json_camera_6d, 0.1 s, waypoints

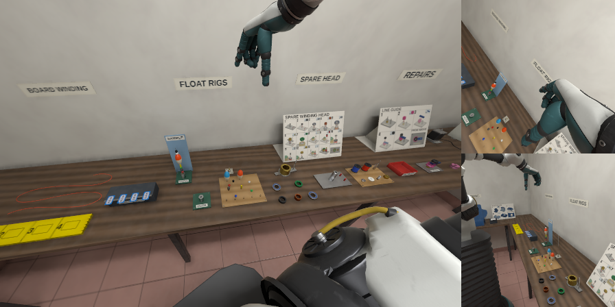R 52 -214 397, -11 64 76, -55 -68 49, 80, tips 15 -12 123, 17 105 124, 5 61 109, -12 64 114, -26 77 110. Base. Head -34 40. Camera 708, 1 -75 -66
{"arm": {"position": [0.052, -0.214, 0.397], "rotation": [-0.829, 0.364, -0.426, -0.548, -0.681, 0.485], "gripper": 0.080, "thumb": [0.015, -0.012, 0.123], "index": [0.017, 0.105, 0.124], "middle": [0.005, 0.061, 0.109], "ring": [-0.012, 0.064, 0.114], "little": [-0.026, 0.077, 0.110]}, "base": [0.000, 0.000, 0.000], "head": [-0.593, 0.703]}

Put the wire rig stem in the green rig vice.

{"arm": {"position": [0.052, -0.215, 0.397], "rotation": [-0.829, 0.366, -0.424, -0.549, -0.677, 0.490], "gripper": 0.072, "thumb": [0.015, -0.012, 0.123], "index": [0.015, 0.106, 0.124], "middle": [0.006, 0.044, 0.074], "ring": [-0.011, 0.040, 0.066], "little": [-0.021, 0.039, 0.061]}, "base": [0.000, 0.000, 0.000], "head": [-0.584, 0.699]}
